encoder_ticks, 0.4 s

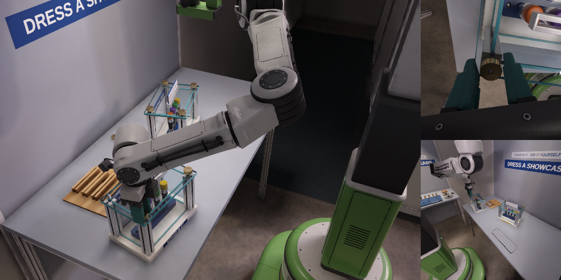R joints -121 83 111 87 -84 -69 -161, 451 465 184, 0 0 -100, 20 -98 0, 32. Torso joints 568. Base. Camera 37 965 906, 32 -72 -61, -91 -42 1
676,2992,3309,3042,1096,1262,216,32,568,0,0,2048

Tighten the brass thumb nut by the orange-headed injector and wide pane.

676,2992,3309,3043,1096,1262,216,0,568,0,0,2048
